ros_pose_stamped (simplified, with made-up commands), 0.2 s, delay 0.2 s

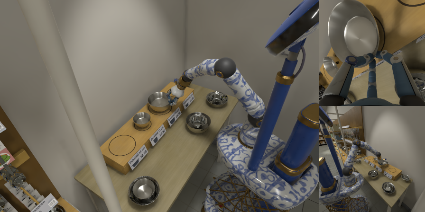R 580 185 152, 37 28 -89, -72 -52 -46, 7, tips 0 -3 144, 13 9 147, -12 9 147. Camera -367 872 1107, 65 -41 -65, -57 -82 -5
pose: {position: {x: 0.5802, y: 0.1848, z: 0.1524}, orientation: {x: -0.866, y: 0.440, z: -0.105, w: 0.214}}
gripper: {position: 0.0068}
thumb: {thumb_x: 0.0000, thumb_y: -0.0034, thumb_z: 0.1445}
index: {index_x: 0.0126, index_y: 0.0091, index_z: 0.1470}
middle: {middle_x: -0.0125, middle_y: 0.0088, middle_z: 0.1474}

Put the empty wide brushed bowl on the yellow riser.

pose: {position: {x: 0.5792, y: 0.1851, z: 0.1469}, orientation: {x: -0.865, y: 0.439, z: -0.107, w: 0.217}}
gripper: {position: 0.0042}
thumb: {thumb_x: 0.0000, thumb_y: 0.0126, thumb_z: 0.1339}
index: {index_x: 0.0055, index_y: -0.0057, index_z: 0.1403}
middle: {middle_x: -0.0060, middle_y: -0.0060, middle_z: 0.1412}
